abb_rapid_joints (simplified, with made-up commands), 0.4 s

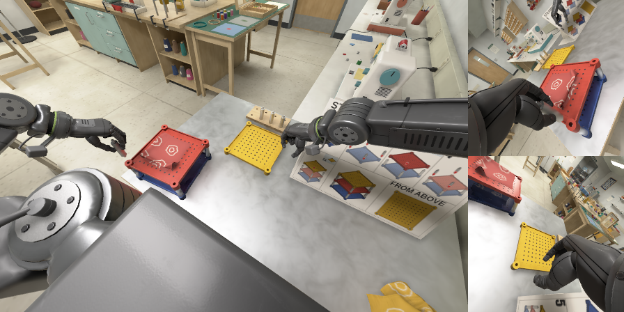R joints 115 17 -122 106 93 -28 27, 465 61 168, -3 -2 -100, 47 88 -3, 18, tips 13 18 104, 13 61 105, 5 37 62, -8 34 55, -19 34 49. L joints 98 145 -94 120 118 -67 -55, 190 501 180, 8 -3 -100, -91 41 -9, 11, tips 13 -27 104, 20 -51 105, 5 -50 105, -8 -35 47, -18 -35 43. Torso joints 703. Base. Head 32 54. Camera 112 40 564, 50 31 -81, 53 -85 0
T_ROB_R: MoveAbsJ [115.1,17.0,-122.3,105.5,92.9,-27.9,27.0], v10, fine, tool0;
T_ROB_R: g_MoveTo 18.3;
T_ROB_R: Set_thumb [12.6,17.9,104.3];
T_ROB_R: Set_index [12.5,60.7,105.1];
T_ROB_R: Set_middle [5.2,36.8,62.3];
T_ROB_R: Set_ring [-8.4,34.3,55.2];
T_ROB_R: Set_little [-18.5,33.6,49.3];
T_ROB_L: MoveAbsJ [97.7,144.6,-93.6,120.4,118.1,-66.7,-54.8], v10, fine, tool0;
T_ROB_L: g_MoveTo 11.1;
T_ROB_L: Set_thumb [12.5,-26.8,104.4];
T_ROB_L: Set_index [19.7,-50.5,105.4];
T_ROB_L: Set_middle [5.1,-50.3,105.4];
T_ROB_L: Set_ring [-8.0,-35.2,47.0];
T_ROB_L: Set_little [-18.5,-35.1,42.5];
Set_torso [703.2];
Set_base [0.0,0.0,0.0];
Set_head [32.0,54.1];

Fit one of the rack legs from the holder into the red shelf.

T_ROB_R: MoveAbsJ [115.4,17.1,-122.0,105.6,93.4,-28.2,26.6], v10, fine, tool0;
T_ROB_R: g_MoveTo 18.1;
T_ROB_R: Set_thumb [12.9,17.5,104.0];
T_ROB_R: Set_index [12.4,60.9,104.6];
T_ROB_R: Set_middle [5.1,36.9,62.5];
T_ROB_R: Set_little [-18.4,33.6,49.4];
T_ROB_L: MoveAbsJ [96.7,145.5,-96.2,119.6,118.4,-65.1,-58.4], v60, fine, tool0;
T_ROB_L: g_MoveTo 0.0;
T_ROB_L: Set_thumb [13.6,-37.5,101.3];
T_ROB_L: Set_index [19.1,-46.1,104.3];
T_ROB_L: Set_middle [4.7,-46.1,103.5];
T_ROB_L: Set_ring [-8.1,-35.3,46.9];
T_ROB_L: Set_little [-18.2,-35.1,42.4];
Set_torso [700.0];
Set_base [-0.1,0.1,0.0];
